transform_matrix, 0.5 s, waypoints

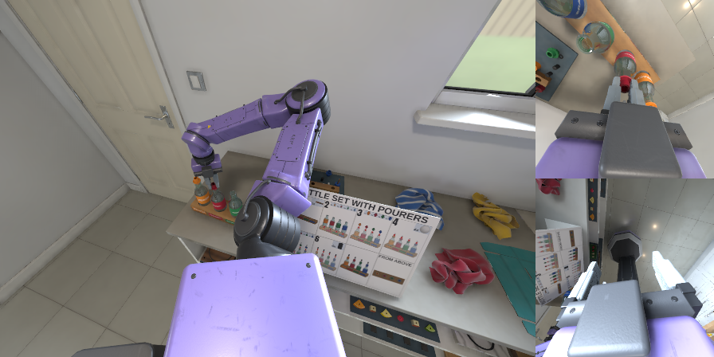R 483 -73 433, 0 0 -100, 0 -100 0, 94. L -112 566 191, 0 0 -100, -98 -19 0, 18. Base. Head 85 46. Camera 57 81 702, 6 69 -72, 100 -9 0
right matrix: 1.000 -0.001 0.000 0.483 -0.001 -1.000 0.000 -0.073 0.000 0.000 -1.000 0.433; gripper: 0.094
left matrix: 0.186 -0.983 0.005 -0.112 -0.983 -0.186 -0.004 0.566 0.005 -0.004 -1.000 0.191; gripper: 0.018
base: 0.000 0.000 0.000
head: 1.483 0.798

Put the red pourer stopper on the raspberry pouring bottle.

right matrix: 1.000 -0.002 0.000 0.484 -0.002 -1.000 0.000 -0.073 0.000 0.000 -1.000 0.433
left matrix: 0.185 -0.983 0.004 -0.112 -0.983 -0.185 -0.004 0.566 0.004 -0.004 -1.000 0.177; gripper: 0.000
head: 1.481 0.798
